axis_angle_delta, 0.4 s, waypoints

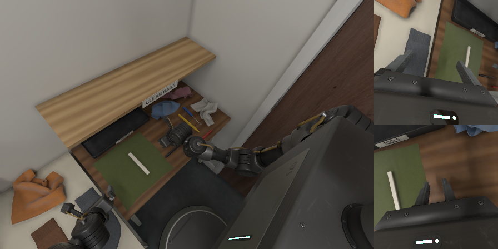R 541 -146 67, 49 0 -87, 0 -100 0, 31. L 493 232 119, 58 -21 -79, 0 -97 26, 110. Camera 224 172 868, 30 -49 -82, -73 -67 13

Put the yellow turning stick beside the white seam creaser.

right position: 0.1 -13.7 0.2; rotation: 0.01 1.00 -0.03 6.0; gripper: 3.4
left position: 0.0 0.0 0.0
